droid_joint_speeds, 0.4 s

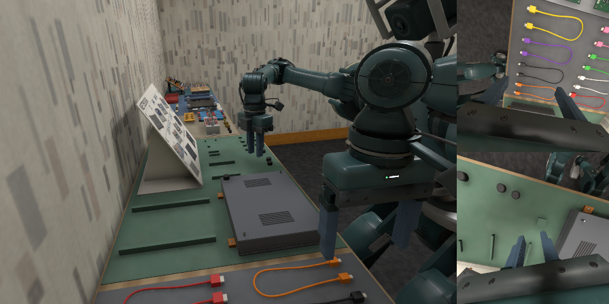R joints 106 58 -99 122 99 -89 36, 378 -223 79, 0 0 -100, -46 89 0, 30. L joints 140 69 -123 117 -68 95 134, 366 315 159, 0 -1 -100, 100 -1 0, 90. Torso joints 267. Base. Camera 570 576 407, -12 -92 -37, -99 15 -5

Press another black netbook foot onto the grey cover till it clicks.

[-0.06, 0.63, 0.00, 0.48, -0.14, -0.05, -0.75, 0.73, 0.00, 0.00, 0.00, 0.00, 0.00, 0.00, 0.00, 0.18, 0.000, 0.000, 0.000, 0.000]
